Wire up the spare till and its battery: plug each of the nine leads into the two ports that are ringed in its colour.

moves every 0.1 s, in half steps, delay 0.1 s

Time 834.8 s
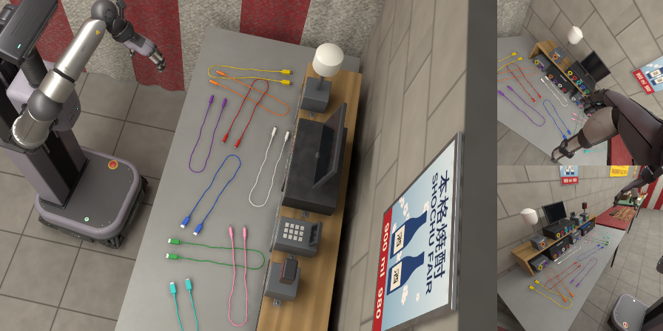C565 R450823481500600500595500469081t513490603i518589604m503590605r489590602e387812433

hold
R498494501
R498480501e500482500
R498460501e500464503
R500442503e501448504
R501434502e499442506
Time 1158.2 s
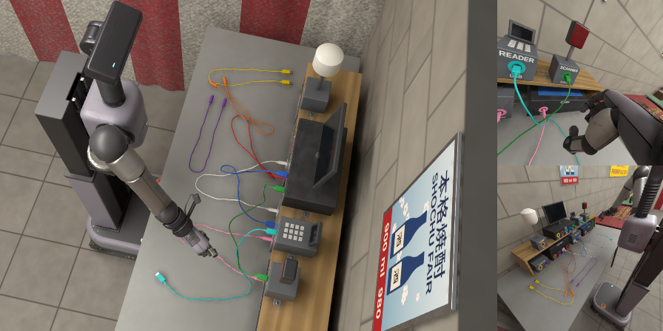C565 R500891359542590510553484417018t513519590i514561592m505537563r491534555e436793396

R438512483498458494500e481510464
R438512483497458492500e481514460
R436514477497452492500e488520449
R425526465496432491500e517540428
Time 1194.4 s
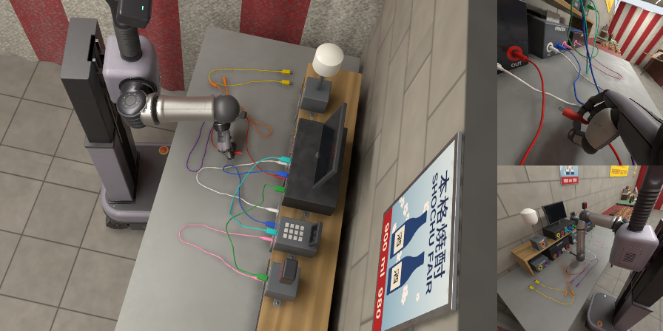C565 R521946467547588488476500403002t514529590i516547591m506538553r491535547e508845455

R531360478502504506500r500501499
R534352472502504506500
R533346471502504506500
R536348471502504506500t502516492i503485490m500499501
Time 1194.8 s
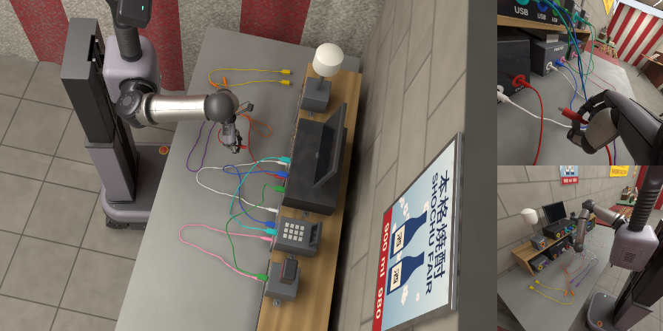C565 R525928464544589488474500403002t515528590i516547592m506538552r491536546e503832448

R548358470500504507500t503518490i504483488
R562376470t503520488i504481486
R579412469t504523485i505479483
R589448472t504525483i506478481
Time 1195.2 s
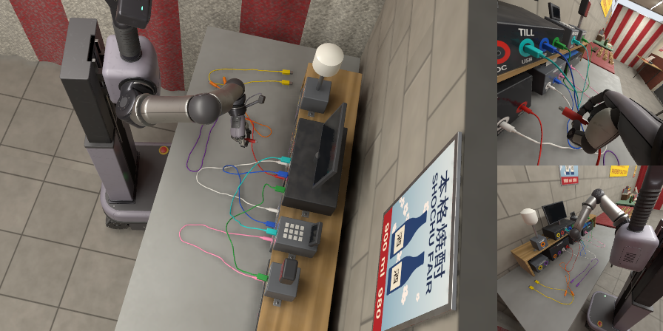C565 R533903458540591488472500404001t515528590i515547591m506538553r491536546e491818437

R587478476t504526482i506477480
R576494482500500500500t504525482
R552500490
R528500494
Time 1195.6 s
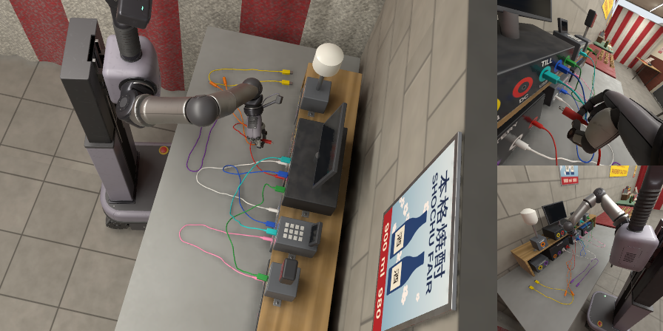C565 R545899454540591488472500404001t515529590i515547591m506538553r491536546e492820437

Rt504524483i506478482
Rt503520487i505481486m500501499
Rt502516491i503484490m500501498r500501499
Rt502512494i503488493
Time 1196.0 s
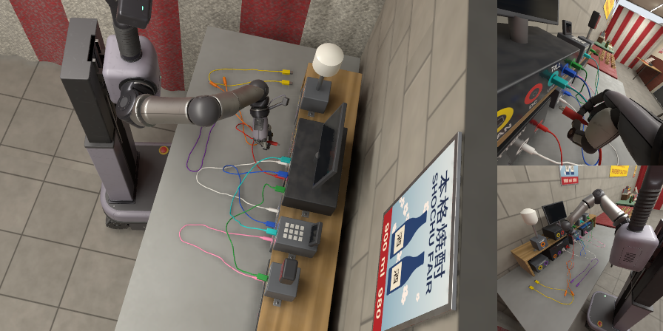C565 R549900453540591488472500404001t515529590i515547591m506538552r491536546e493821438

R501498502i503488492m499500500
R516498498501498502500m500500501r500500501
R534496495501496504500
R549496492501496504500
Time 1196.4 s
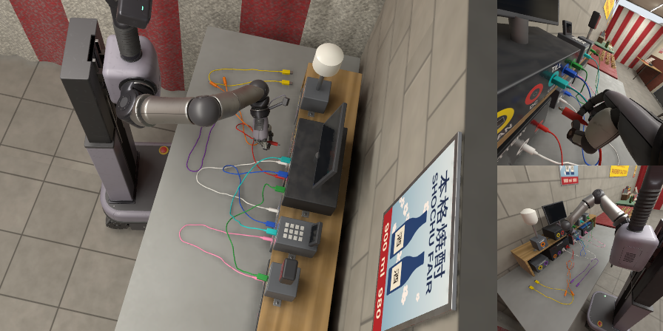C565 R549899453540591488472500404002t515528590i515547592m505538552r491537546e494821438

R551496492501496504500
R538496495
hold
R507496502500498500500
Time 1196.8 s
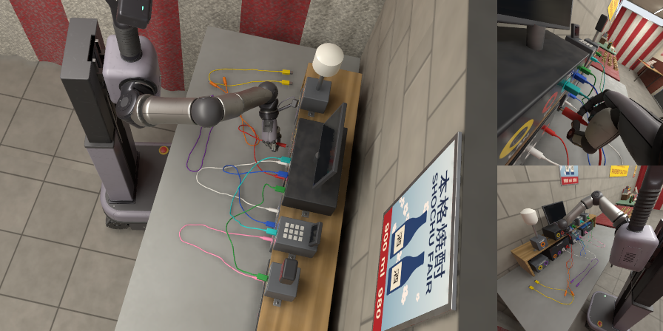C565 R557899451537592490474500403002t515528590i515547591m506538552r491537547e496824439

hold
hold
R498498501
R500498500
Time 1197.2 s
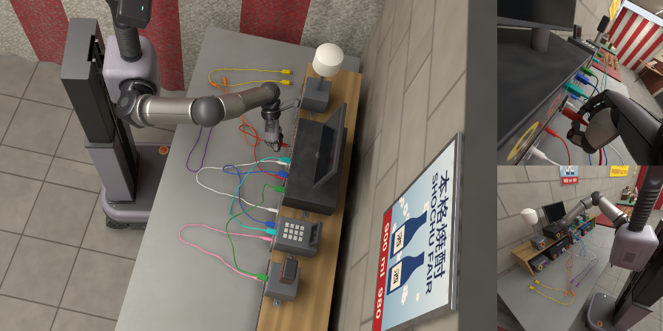C565 R558899452537592490475500403002t515528590i515547591m506538552r491537547e496824439

R506498498
R513498498500498497500
R516498498
R514500499
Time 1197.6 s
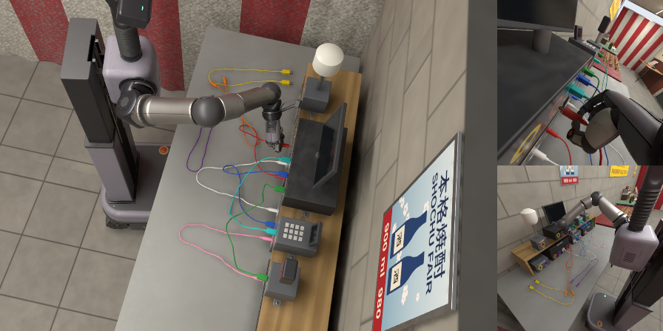C565 R560899451538592490475500403002t515528590i515547591m506538552r491537547e496824439

R510498500
hold
Rt502516491i503486490r500499500
Rt503518489i504483488
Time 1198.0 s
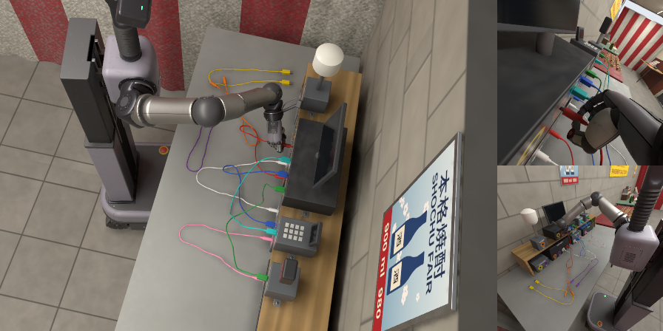C565 R560899451539592490475500403002t514528590i515547591m506538552r491537547e496824439

Rt503520487i504481486
Rt504522486i505480484
R504500502t505526482i506477480
R508500501t505526481i506476479
R515500504
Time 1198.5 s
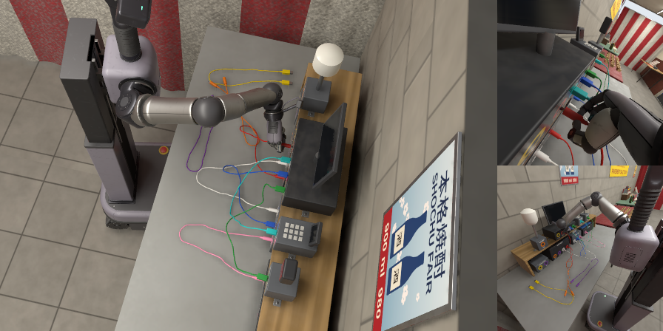C565 R561899451539592490475500403001t514529590i516547591m506538552r491536547e496824439

R521500505
R524500505
R522500504
hold
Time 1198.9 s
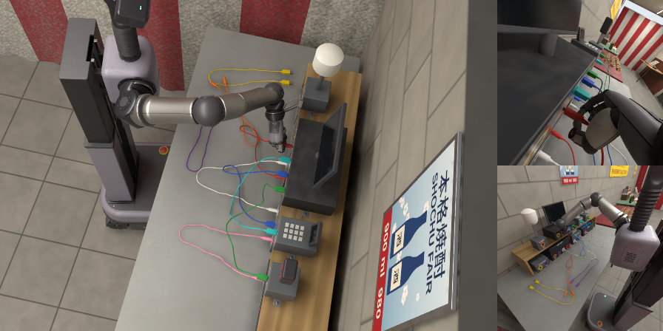C565 R562899451538592490475500403001t513530589i515548591m506538552r491536547e497826440

hold
R518500504
hold
hold
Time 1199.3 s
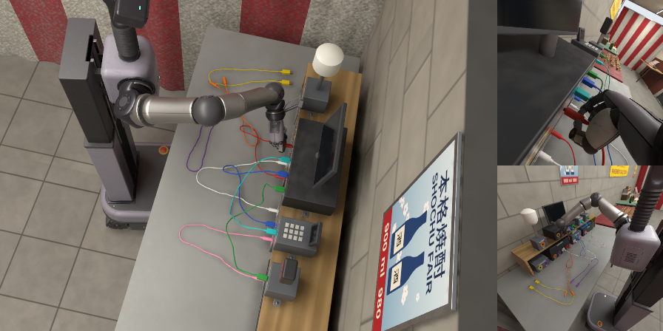C565 R562899451539592490475500403001t513530589i515548591m506538552r491536547e498826441

hold
R518502501
R520504500
R521502505
hold
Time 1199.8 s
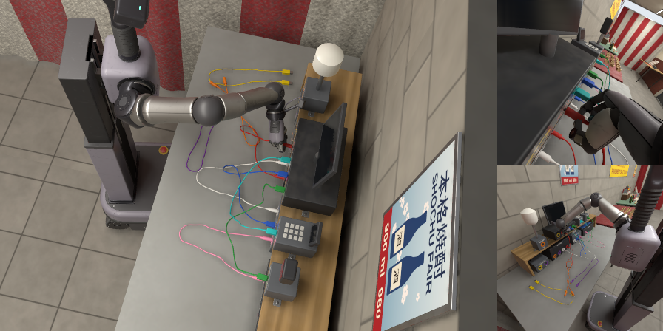C565 R562899451539592490475500403000t513530589i515548591m506538552r491536547e498826441

hold
R518504501
R518506497
R512506496
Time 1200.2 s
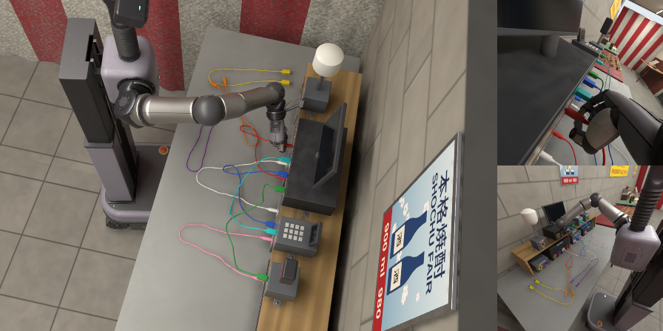C565 R563899451539592490475500403000t513531589i515549591m506538552r491536547e498826441

R512502499
R511500502
R512500503
hold
hold
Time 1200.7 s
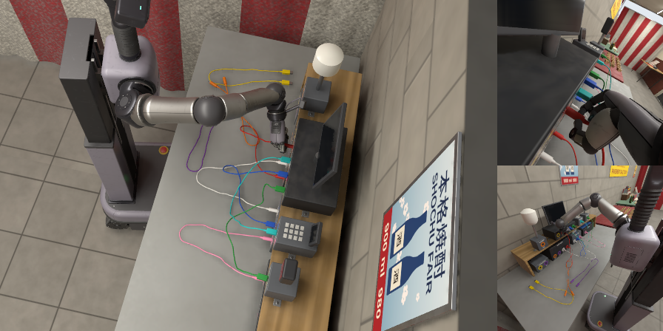C565 R563899451539592490475500403000t513531588i515549591m506538552r491536547e498826441

R504500502
R497498502
R496498501
hold
R497498502
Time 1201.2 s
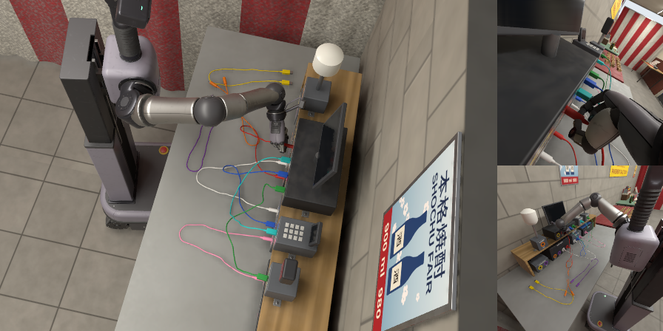C565 R563899451539592490475500403000t514530589i515548591m506538552r491536547e497825440

hold
Rt504521486i506477483
Rt503518489i505480486m500500499r500501499
Rt502512494i503486492
Rt501505498i501495498r500500499
Rt500499500i500501500m500500501r500499501
Rt500499500i500502500m500500501
Rt500497499i500502499
Rt500496499i499503499
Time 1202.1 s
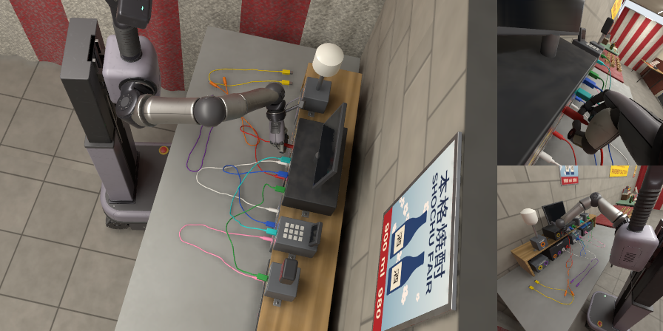C565 R563899451539592491475500403004t514528589i515551592m506538552r491536547e497825440

Rt500491500i499508499m500499504r500499504
Rt500493502i499508500m500498506
Rt500496502i499505500m500500506r500500505
Rm500500505r500499505
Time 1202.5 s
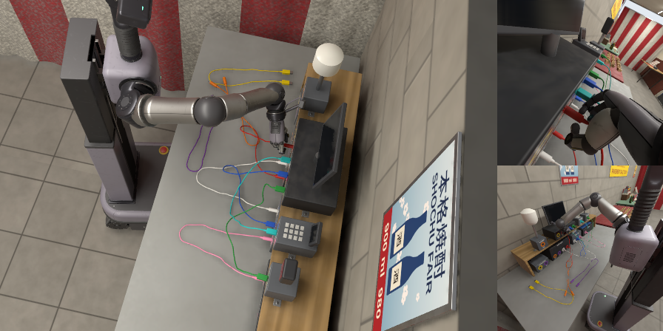C565 R563899451539592491475500403014t514521589i514557591m506537555r491535550e497825440

R497496502m500500505
R485480503r500499503
R469464508
R438450513
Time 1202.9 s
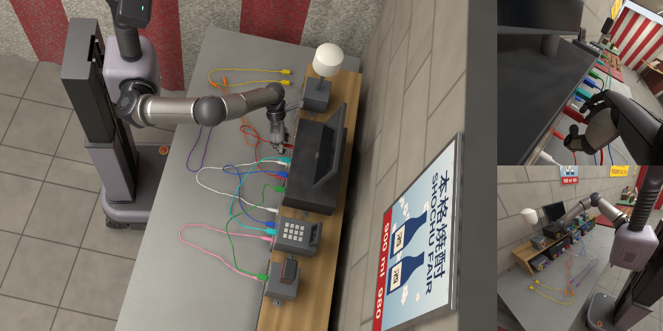C565 R562899451539592491476500403015t514520591i514559591m506537562r491534555e497825440

R407446518
R383448526500498500500
R372452534500494500500
R372468559500480500500
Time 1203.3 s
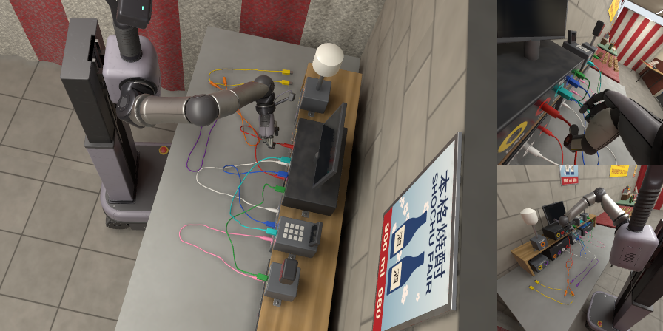C565 R551891454539592491476501403015t514520591i514559591m506537562r491534555e490818436

R378486587499462498500
R391506619499442498500e488470528
R402520641499428496500
R411530654499420496500
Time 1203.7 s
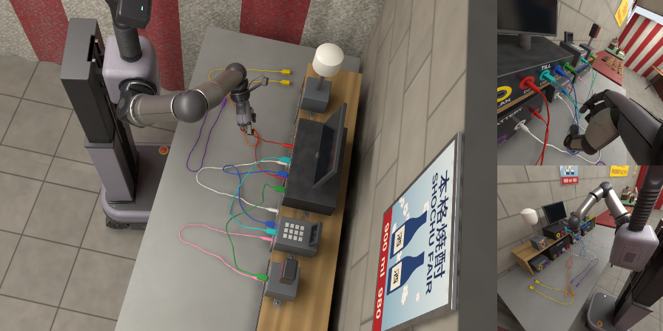C565 R532888465541591497492500400015t514520591i514559591m506537562r491534555e484811436

R415536658502416496500
R419538663502414496500
R425548661503412498500
R442580641503410498500
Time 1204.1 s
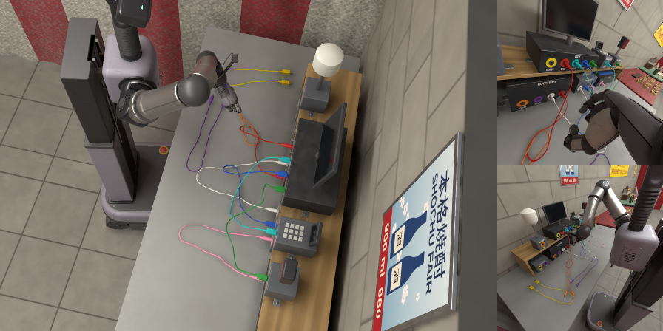C565 R518893493541590517540500408015t514520591i514559591m506537562r491534555e488808453

R462618614505410496500
R476650582505410496500
R477668556506412498500e569606574
R472674536506420501500
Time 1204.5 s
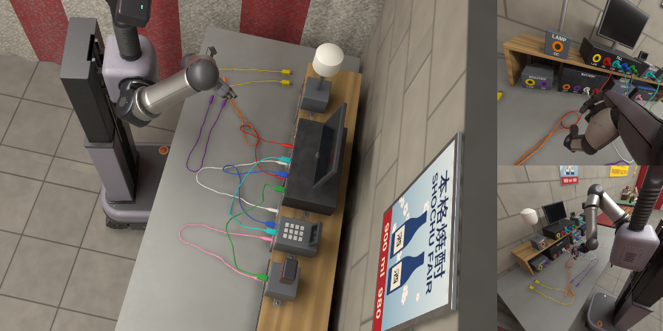C565 R513911511530589535577499437015t514520591i514559591m506537562r491534555e496818467

R465670523506432501500
R467646516504454499500
R474612512
R484570509500488500500
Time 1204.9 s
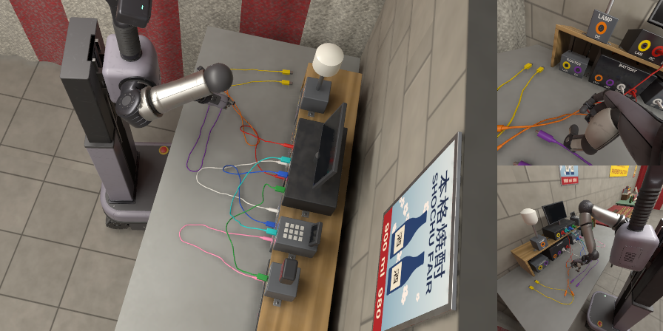C565 R508933515517588545593500464015t514520591i514559591m506537562r491534555e503834474

hold
R497514502500498500500
hold
hold
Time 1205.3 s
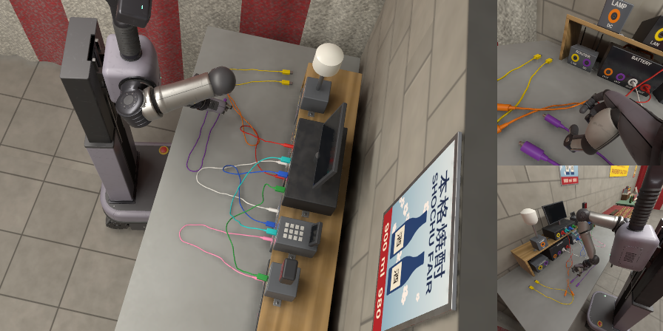C565 R506942517515587546595500469015t514520591i514559591m506537562r491534555e505842477

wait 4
R502500499
hold
hold
hold
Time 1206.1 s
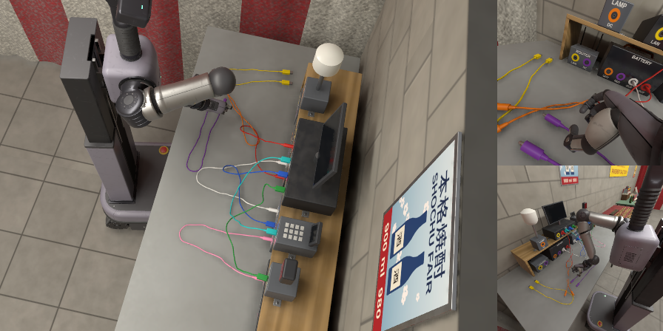C565 R507942516515587546595500469015t514520591i514559591m506537562r491534555e505842477

hold
R503514515e506522495
R507532530e511548495
R511550542e512572499
R513560545e512584493
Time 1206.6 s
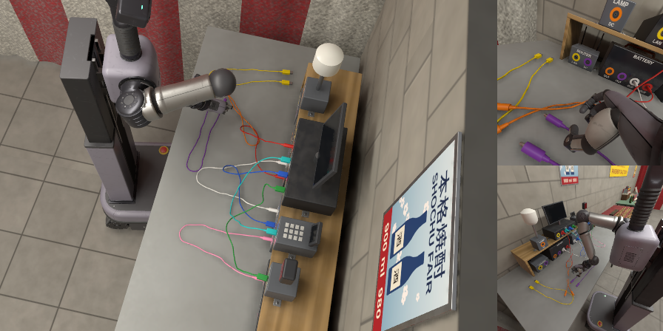C565 R507945519515587546595500469015t514520591i514559591m506537562r491534555e507848477

R512560536499500498500e507578500
R506552522e504564502
R504534512
R499518506
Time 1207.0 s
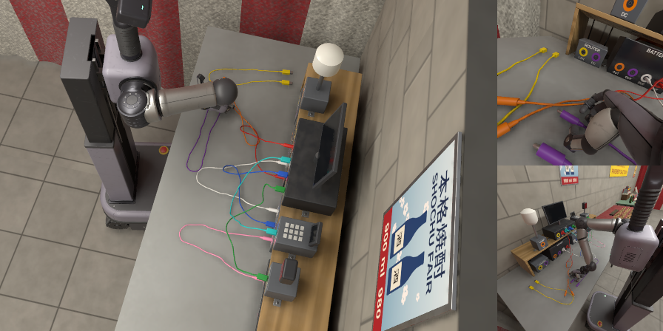C565 R509953524515587546595500469015t514520591i514559591m506537562r491534555e507857477

hold
Rt500504500i500496500
hold
Ri500496501
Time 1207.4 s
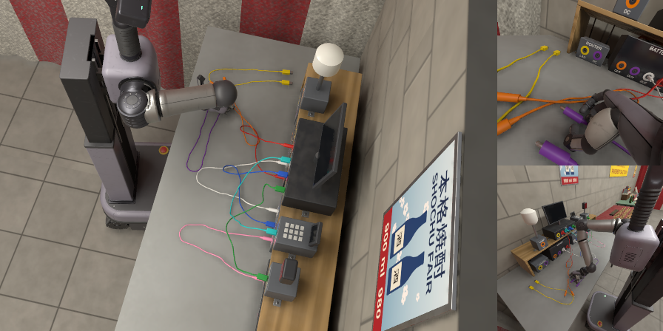C565 R509955524515587546595499469014t514521590i514558591m506537562r491534555e507859477

Rt500503501i500496501
Ri501496501
Rt500502500i501495500
Rt500503500i501495500
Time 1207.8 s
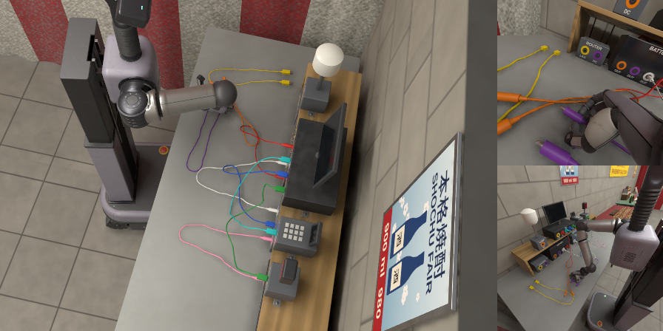C565 R509955524515587546595499469008t515524590i515552592m506537562r491534555e507859477

Rt499503500i500495500
Rt499503500i500495500
Rt499499500i500499500
Rt500503499i501496498m500500499r500500499
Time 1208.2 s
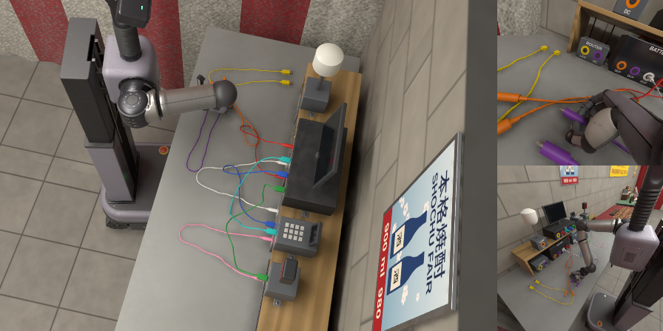C565 R509955524515587546595499469004t515526590i515548592m506537562r491534555e507859477

Rt500508497i501493496m500500497r500500497
Rt500510496i501491495
R500502500m500500497
Rm500500497r500500498
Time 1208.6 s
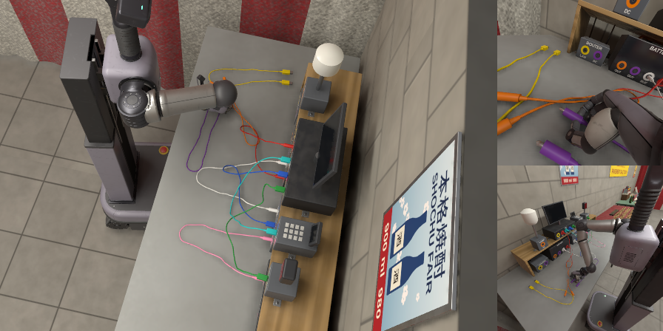C565 R509955525515587546595499469003t515527589i515547591m506537560r491534553e507859477

Rr500500498
Rt500509497m500500497r500500498
hold
Ri502491496m500500498r500501498
R500498500t500511496i502490495m500500498
R500482500t501516492i503486491m500500498r500501498
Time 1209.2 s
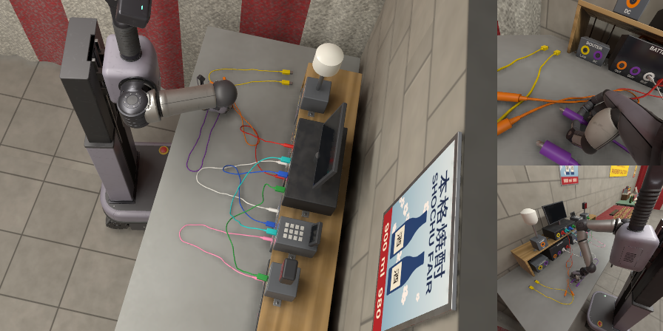C565 R509955525515587546595499469002t515527590i516547591m506537556r491534550e507859477

R502460499500502500500i502485490r500501498
R510440497500510500500t502515492i502485491m500501498
R527428493500524500500t502510495i502489494
R558432485500552500500t501508497i501492496r500501499
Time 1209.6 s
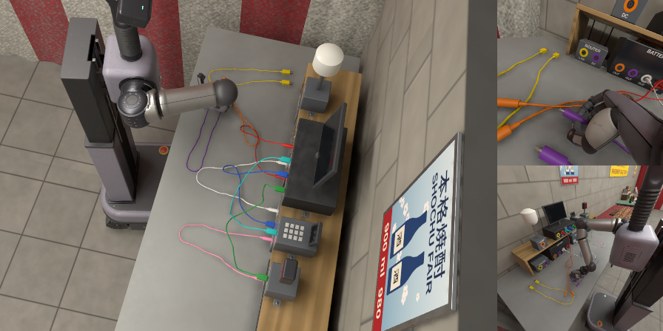C565 R510951524516588546595500468002t514528590i516547591m506537553r491536547e507855476

R591438478500578500500
R616446472500598500500t501508497
R627452467500608500500
R626464455500614500500
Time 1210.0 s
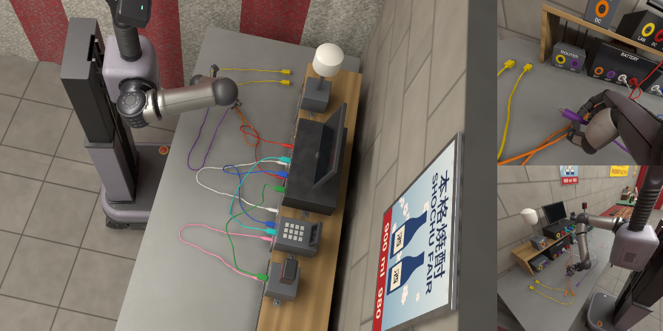C565 R522941521530587538579499438003t514527590i515547592m506538552r491537547e508850472

R622478443500614500500
R616496428500614500500
R609508415502610499500
R593518403502594499500t502509496i502491495
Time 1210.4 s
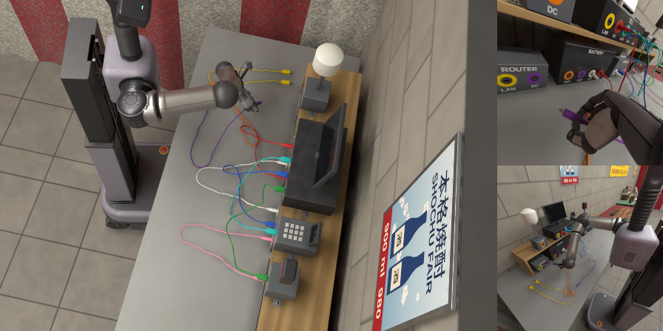C565 R542937512547587514529499404003t514527590i515547592m506538552r491537547e508853472

R574524394502574499500t502511495i502490494
R547526391500548500500t502513494i502488493
R527526394t502512494
R512526397499512498500t501508496i499492495
